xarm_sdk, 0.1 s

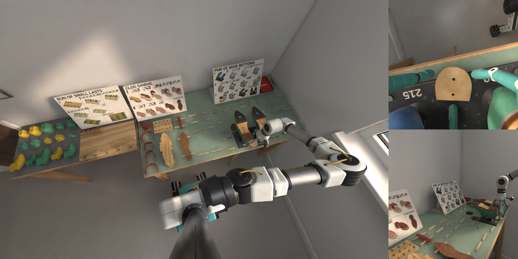R 263 -564 824, 0 0 -100, 71 70 0, 68, tips 0 -41 199, 35 20 200, -35 20 199. Base. Camera 51 -30 1880, 39 -11 -91, -29 -96 -1
arm.set_servo_cartesian([263.5, -564.1, 823.6, 180.0, 0.2, 134.7])
arm.set_gripper_position(331)
arm.move_thumb(0.0, -40.8, 199.4)
arm.move_index(34.7, 20.2, 199.8)
arm.move_middle(-35.1, 20.2, 199.4)
base.move(0.0, 0.0, 0.0)

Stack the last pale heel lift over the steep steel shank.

arm.set_servo_cartesian([263.6, -564.0, 823.8, 179.9, 0.3, 134.8])
arm.set_gripper_position(293)
arm.move_thumb(0.0, -35.8, 199.4)
arm.move_index(29.7, 17.2, 199.8)
arm.move_middle(-30.1, 17.2, 199.4)
